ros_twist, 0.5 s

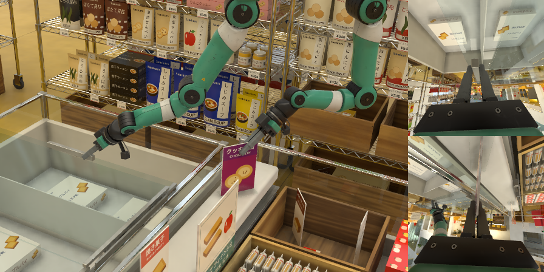R -52 181 163, -17 74 -65, -97 -23 0, 2. L 183 669 56, 45 55 -70, -77 63 0, 16. Base. Camera -1665 695 1120, 86 -20 -47, -21 -98 4

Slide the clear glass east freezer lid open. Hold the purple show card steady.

right_twist: {linear: {x: 0.000, y: 0.000, z: 0.000}, angular: {x: 0.00, y: 0.00, z: 0.00}}
right_gripper: {position: 0.000}
left_twist: {linear: {x: -0.002, y: 0.001, z: -0.002}, angular: {x: 0.00, y: -0.01, z: 0.00}}
left_gripper: {position: 0.000}
cmd_vel: {linear: {x: 0.000, y: 0.000}, angular: {z: 0.000}}
